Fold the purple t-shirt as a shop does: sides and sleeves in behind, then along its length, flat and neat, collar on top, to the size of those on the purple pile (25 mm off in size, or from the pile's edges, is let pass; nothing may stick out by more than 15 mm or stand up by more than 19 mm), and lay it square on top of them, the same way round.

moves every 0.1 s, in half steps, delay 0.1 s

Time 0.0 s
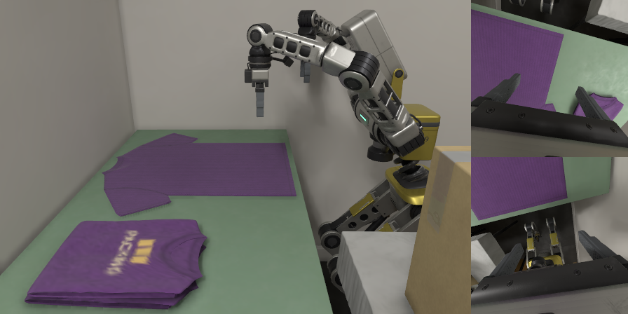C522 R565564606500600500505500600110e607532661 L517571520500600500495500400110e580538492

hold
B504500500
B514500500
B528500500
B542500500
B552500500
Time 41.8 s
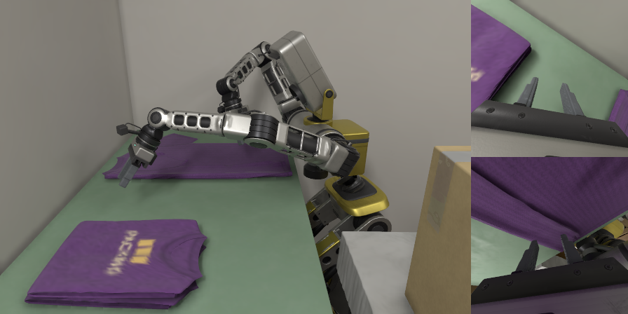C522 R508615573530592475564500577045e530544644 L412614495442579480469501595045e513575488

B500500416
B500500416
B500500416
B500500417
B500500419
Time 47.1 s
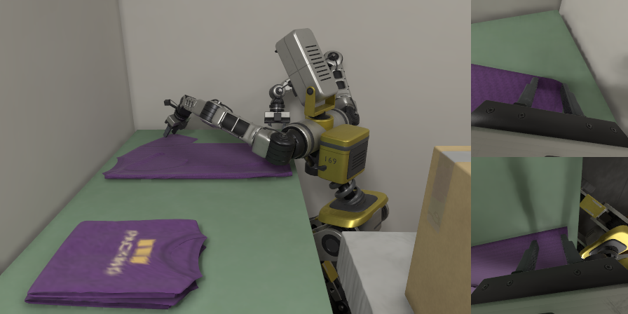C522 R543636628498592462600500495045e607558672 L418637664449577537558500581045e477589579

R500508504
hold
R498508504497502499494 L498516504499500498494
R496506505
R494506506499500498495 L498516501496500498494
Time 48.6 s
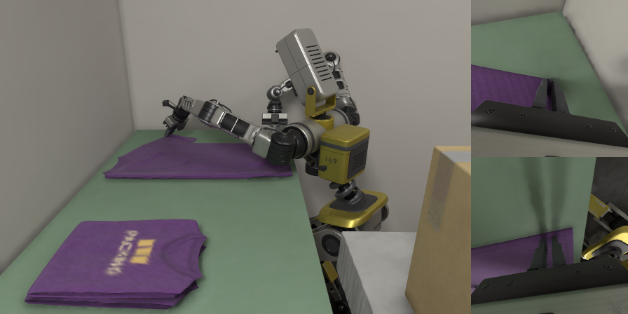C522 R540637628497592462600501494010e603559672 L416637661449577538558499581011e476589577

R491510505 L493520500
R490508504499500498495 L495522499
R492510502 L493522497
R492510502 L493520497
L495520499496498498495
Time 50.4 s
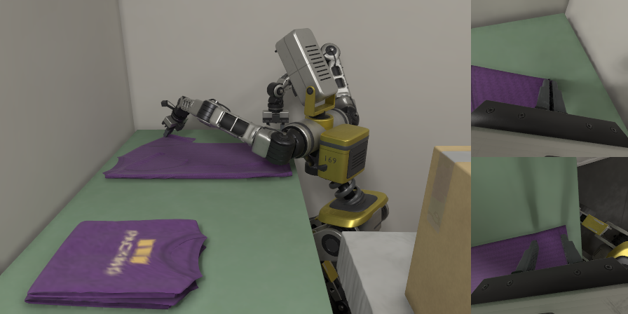C522 R541634630500600496600500494045e600548660 L415637661448577537558500582004e475588576

hold
R498502501500500500500
hold
R497502502
R489512502
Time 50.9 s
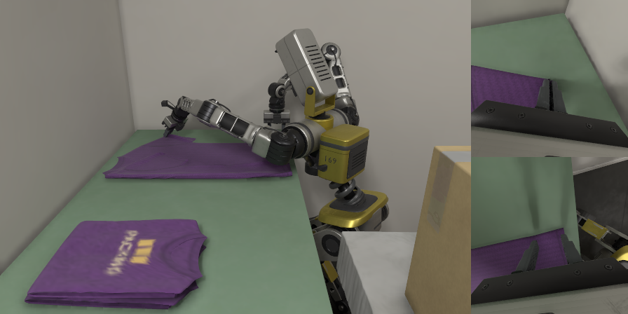C522 R542634630500600499600500494045e600548660 L415637661448577537558500582004e475588576

R484522500501500502500
R487518498
hold
R498502501
hold
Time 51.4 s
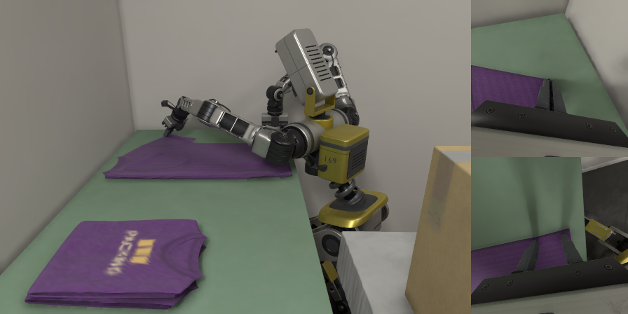C522 R540637630499600500600501494045e596549659 L415637661448577537558500582004e475588576

hold
hold
hold
R497500502
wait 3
R498504501
R498506501
R498506501
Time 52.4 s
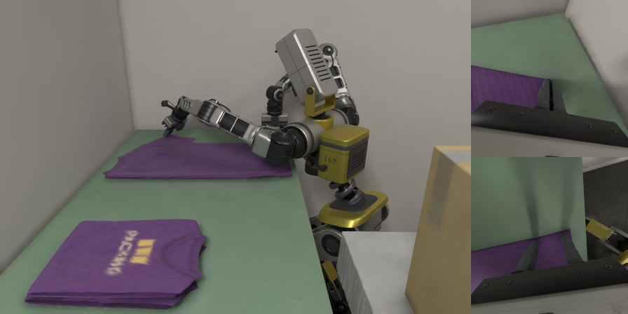C522 R540638630499600500600501494045e596549660 L415637661448577537558500582004e475588576

R498506501
R498506501
R498506501
hold
R498506501
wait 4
R498506501500500500493
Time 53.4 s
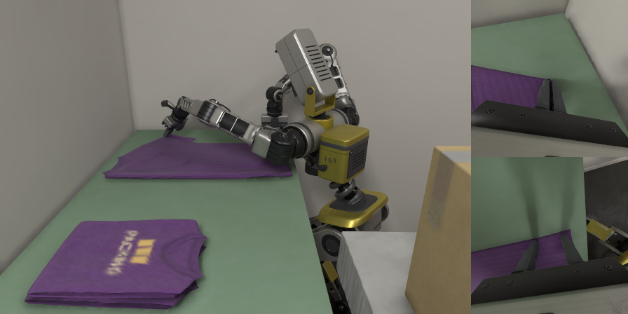C522 R540638630500600500600500494045e596549660 L415637661448577537558500582004e475588576

R496506500
R493506500500500500495
R491506501
R492506502500500500494
R492506502
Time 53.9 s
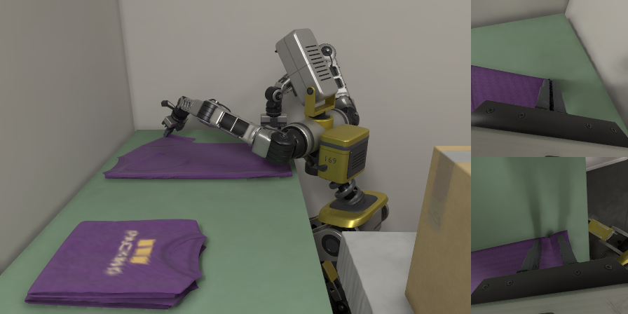C522 R539638630500600500600500494027e595549660 L415637661448577537558500582004e475588576

R491506501500500500494
R491506501
R494506501500500500494
R494506501
R492506502500500500494
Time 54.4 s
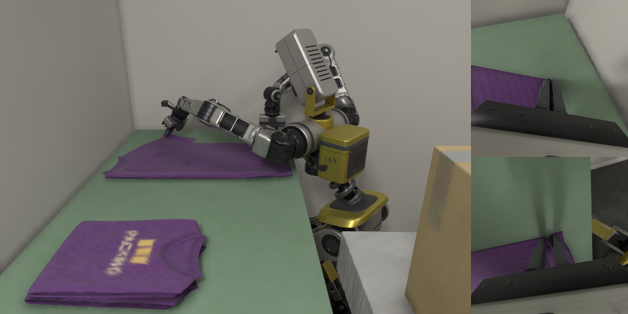C522 R537638630500600500600500494016e594549659 L415637661448577537558500582004e475588576

R491506501
R491506501500500500497
R492506502
R492506502
R492506502
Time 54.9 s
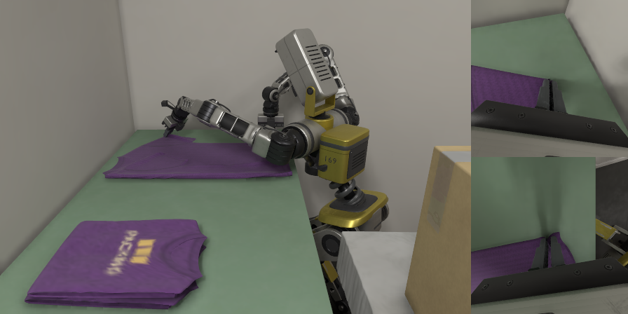C522 R535638630500600500600500494007e592550659 L415637661448577537558500582004e475588576

R494506501
hold
R498508501
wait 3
Re495510510
Re493528530
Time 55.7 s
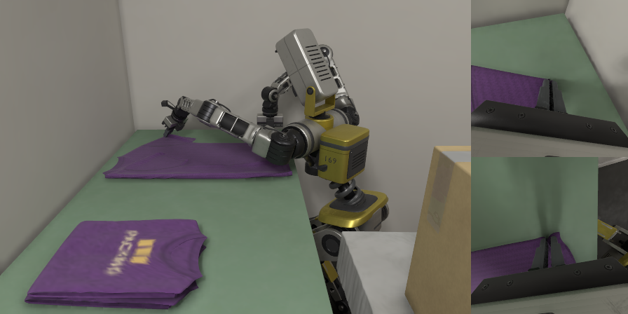C522 R535638630500600500600500494007e592550659 L415637661448577537558500582004e475588576

Re492542545
Re491550547
Re490554546
Re488558542
Re486560539
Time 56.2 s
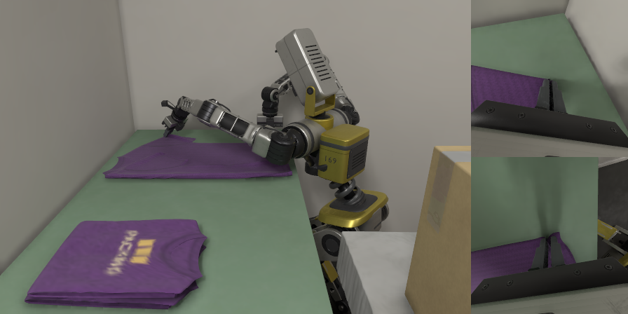C522 R535638630500600500600500494007e590563672 L415637661448577537558500582004e475588576

R497502499502500499500e487550529 L499506498
R498500504500500500500 L499504503500500500500
hold
R499502503 L499504503500500500500
hold
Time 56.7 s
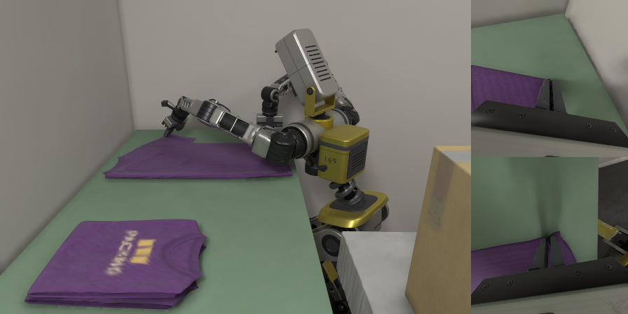C522 R534638630499600500600501494007e590564672 L415637660448576538558500582004e475588575

hold
Re501492495
Re503482486
Re503476482
Re503480482
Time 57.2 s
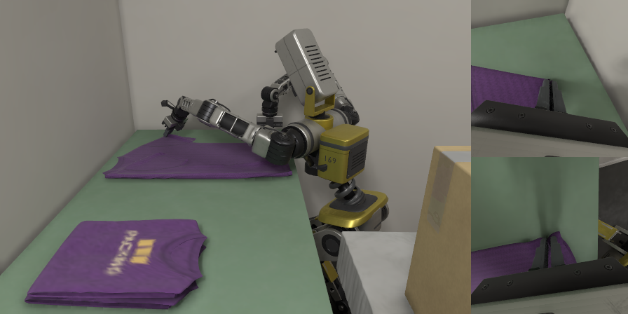C522 R534638630499600500600501494007e590562671 L415637661448577537558500582004e475588576

hold
R500500500
hold
hold
R500488496 L499482498
R499476491 L499460494502500499500
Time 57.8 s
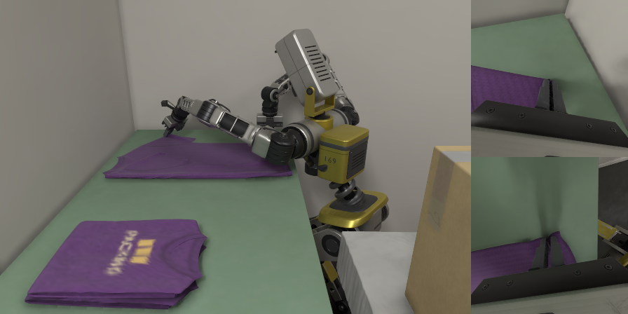C522 R534637630500600500600500494007e591559668 L415636661448577537558500581004e475587576

R500474488500500500495 L499444487
R499478487 L500446484503500501500
R499480487 L499448479
R499480487 L498450473502500499500
R498482485 L498452466502500499500
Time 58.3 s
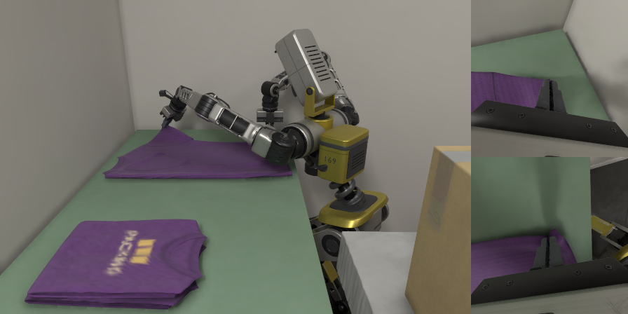C522 R534632627500600500600500494004e591557667 L415623656448576539558499581004e474581571

R500484484 L498454462502500499500
R500486484 L497456457503500501500
R498488482 L497460453
R497490480 L496464448502500499500
R499490479 L497466445503500498500
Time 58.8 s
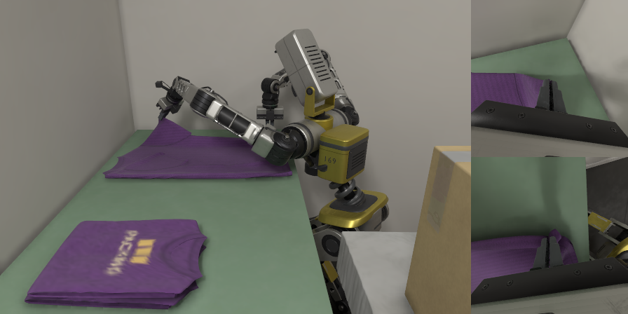C522 R534627622500600500600500494004e590555664 L414611645448575540558497581004e472574558

R500492481 L497470441
R498494482 L496476444
R500496488 L497486464
Re500494493 L499496487500500500500
hold
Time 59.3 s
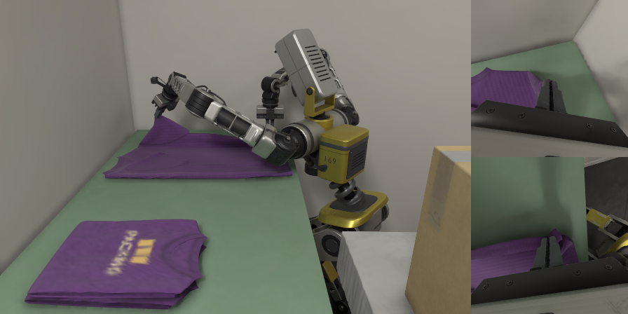C522 R534626618500600500600500494004e589553662 L413605633448575541558495581004e470570544

hold
hold
hold
L500500500
L501498497
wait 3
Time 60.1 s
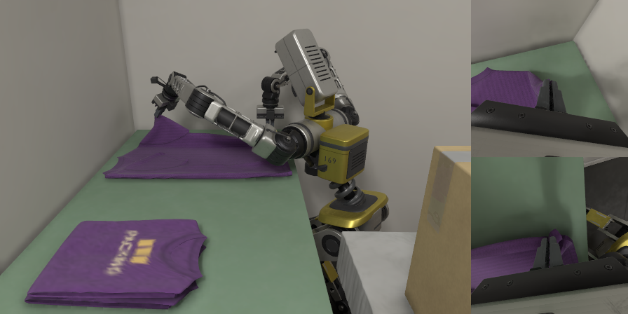C522 R534626618500600500600500494004e589553661 L413604632448575542558495581004e470570543

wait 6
R499498491 L498492473502500499500
R500498481 L496486444
R500496477 L497486429503500501500
R499498479 L496490432503500501500
R498500478 L496494432e496518432
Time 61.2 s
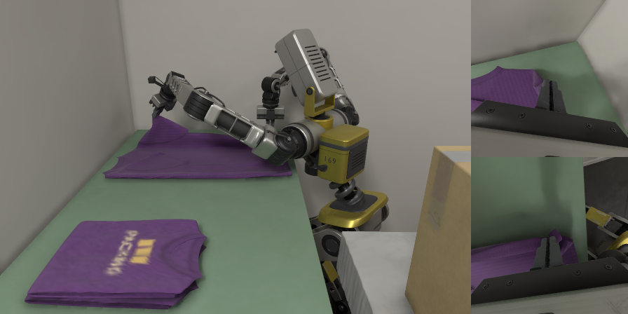C522 R534625615500600500600500494004e587552659 L413602621448574543558494581004e470570530

R498502478 L495500430502500499500
R499502479 L496504432
R499504479 L497508434502500499500
R499504479 L496514437502498499500
R499504479 L495516438
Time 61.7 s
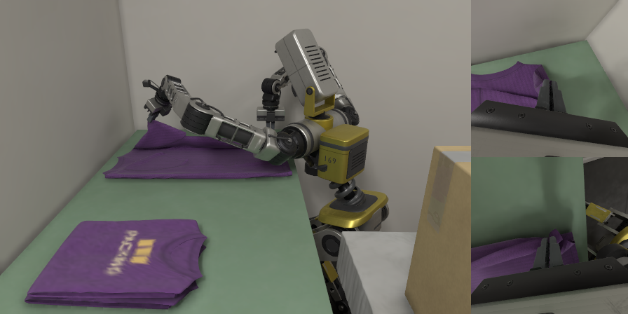C522 R533626610500600500600500494004e585551656 L412602604448573544558493581004e470575515

R499506479 L497520441502500499500
R497508480 L496524444
R498508482 L496528448502500499500e507544454
R498508482 L498530450502500499500
R498510482 L498534454502500499500
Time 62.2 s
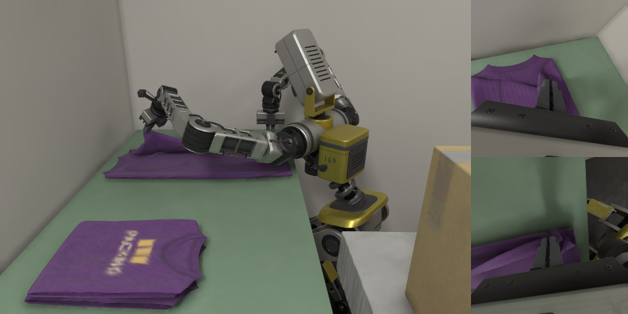C522 R533627604500600500600500494004e581550653 L411608589448573545558491581004e471585501

R500510484 L497536460503500501500
R501510486 L498540466
R501512486 L498542471502500499500
R499512487e491496485 L499542475503500498500
R499512487 L497544480
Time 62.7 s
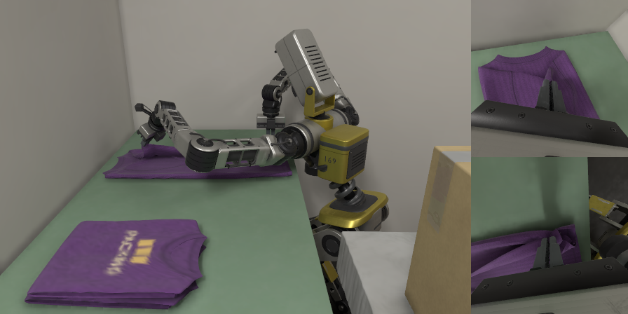C522 R533630600500600500600500494004e578550650 L410618578448572547558489581004e474596492

R500510488 L499546487503500501500
R499510491 L500542493
R499506494 L501526497
hold
R500500500 L500500500
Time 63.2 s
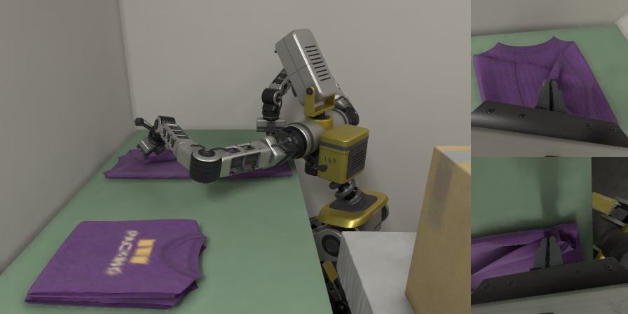C522 R533633597500600500600500494004e576550648 L410629575448571548558488581004e476601488

hold
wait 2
R503502501500500500526 L500500500500500500527
R504502502 L500502500
R504500502
R504502502500500500530 L500502500502500499537
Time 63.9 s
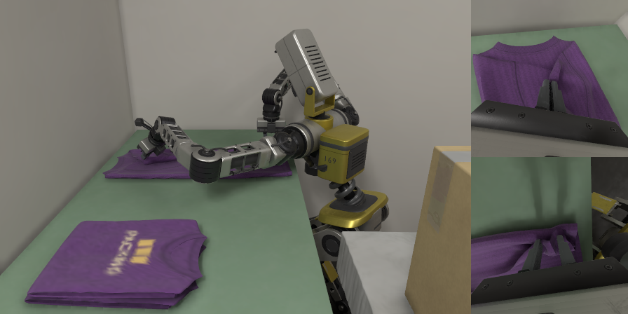C522 R533633597500600500600500494030e576550648 L410629575448571548558488581004e476601488

R502504503 L500500500
R500506507 L500496500
R498508508 L500494500
R499508505 L500492500497500499500
R500506496496500500500 L502488499493504497500
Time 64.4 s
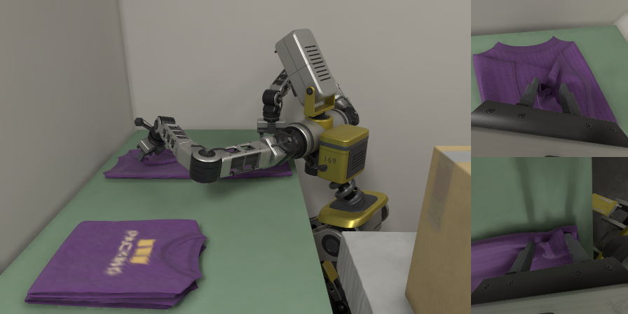C522 R533635599500600500600500494060e576550649 L410628575449571548558487580041e476601488

R502502487493500500500 L503484501489510493500
R503502482491500501500 L503484501485512491500
R502502480489500502500 L505486501484512489500
R503502482489500502500 L508486502482514490500
R503502482490500499500 L507486503482514490535
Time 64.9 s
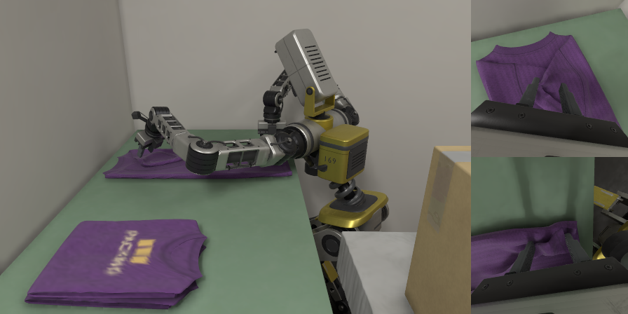C522 R534635595499600493600501494060e576551650 L411625575459580543564492576041e474596492

R503502482490500499500 L507488503481514488500
R501500483491500501500 L508492505480514486500
R501500483491500501500 L510492505480514486500
R503500482491500501500 L510492505479516489500
R503500482489500502500 L510494508479516489500
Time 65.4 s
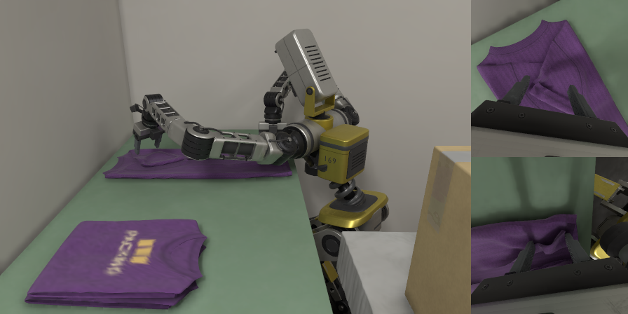C522 R534636590499599483600500494060e575554652 L414622576475592531575498566076e470587503

R503500482489500502500 L511496510480514486500
R501500483490500499500 L513498511480514486500
R500500481490500499500 L513500511481516488500
R503502482491500501500 L512502512482514490500
R503502482491500501500 L512504512482514490500
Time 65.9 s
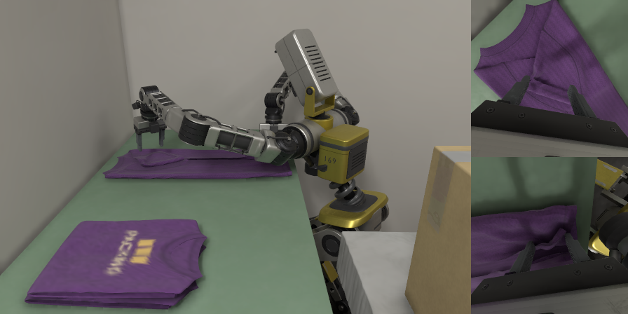C522 R535636585498597474600500494060e574556654 L417621579489598516583500555076e467582515

R503500482491500501500 L512504512481514488500
R503500482488500500500 L513504513482512490500
R503500482488500500500 L513506513483512492500
R501500483491500501500e498502501 L512506512486510492500
L507504507491506494500
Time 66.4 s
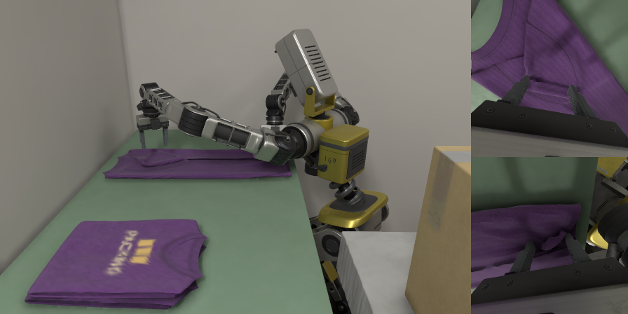C522 R535636580498594466600500494060e573558656 L420622582498600502589500546076e466579525

R501500497
hold
hold
hold
R497482502502500499500 L501506502
R491466505506500499500 L500512504
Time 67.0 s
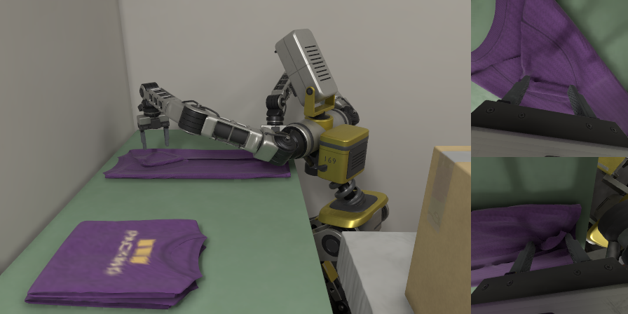C522 R535634580498594466600500494060e573557655 L421623583500600500590500544076e466579528

R489462509509500499500 L500514504
R490468511509500499500 L502514503
R491474515509500499500 L502512503
R490480518509500499500 L500514504
R489486521509500499500 L500514504
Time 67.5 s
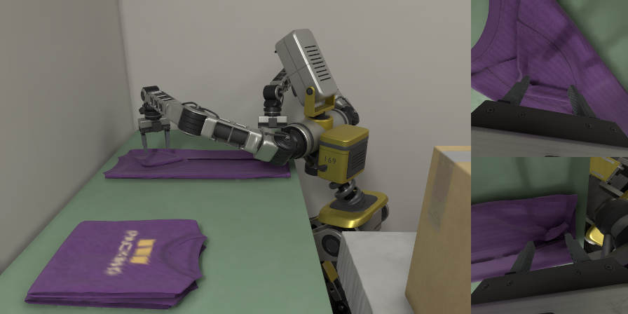C522 R533627583498596473600500494060e575555654 L421626584500600500590500544076e465580528

R489492521509500499500 L502514503
R489498521509500499500 L501514502
R489504521507500500500 L501516502
R492512521509500499500 L499516503
R493518519509500499500 L499516503
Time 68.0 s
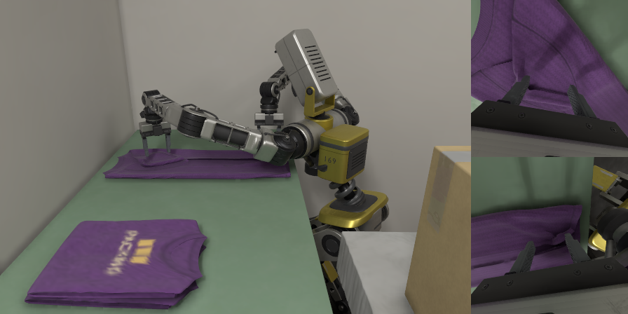C522 R530626588499598480600500494060e575554653 L421630585500600500590500544076e465582528

R493524516509500499500e495496489 L501516502
R494530513509500499500 L501516502501502502500
R496536509509500499500 L501516502
R499540505507500500500 L502516499500500500500
R502526496501500502500 L505510490
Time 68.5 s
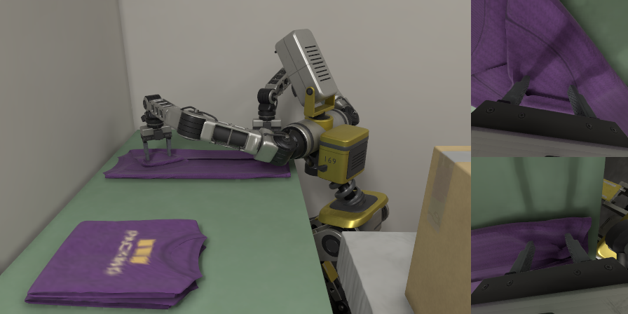C522 R529634592500599488600500494060e573554651 L421635585500600500590500544076e464583527

R505508490496500500500 L508504483
R505500485493500500500 L511498479
R505500485491500501500 L510500478
R507500484491500501500 L510500478
R507498484493500500500 L510500478
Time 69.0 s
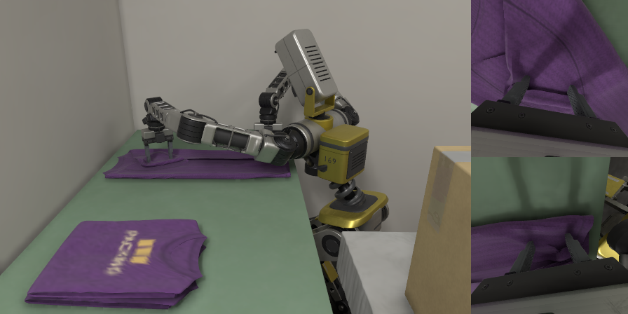C522 R530636588499598483600500494060e571555651 L424636580500600500590500544076e465584520

R507498484493500500500 L510500478
R508500486491500501500 L511500477
R506500487491500501500 L513500478
R505500485493500500500 L511500479
R507500484493500500500 L510500478
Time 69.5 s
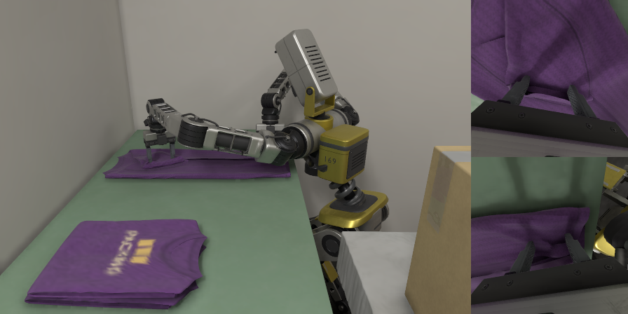C522 R532636585499597476600500494060e571556653 L427636575500600500590500544076e466586515

R507500484493500500500 L511500479
R507500484491500501500 L511500479e508498479
R507500484491500501500 L510500478
R505500485494500501500 L510498478
R505500485494500501500 L510500478
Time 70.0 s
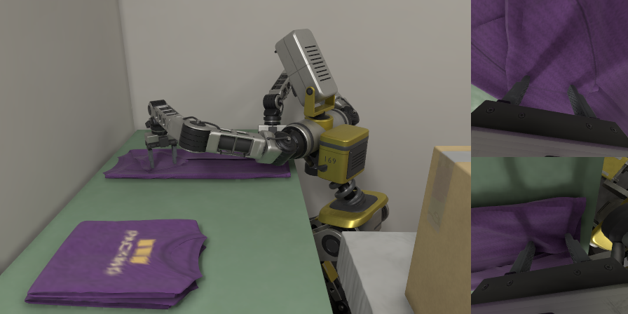C522 R533636581498595469600500494060e571558654 L429636569500600500590500544076e468586508

R507500484491500501500 L511500479
R508498486491500501500 L511500479
R506498487493500500500 L511500479
R505500485493500500500e500500500 L510500478
R507500484491500501500 L510500478
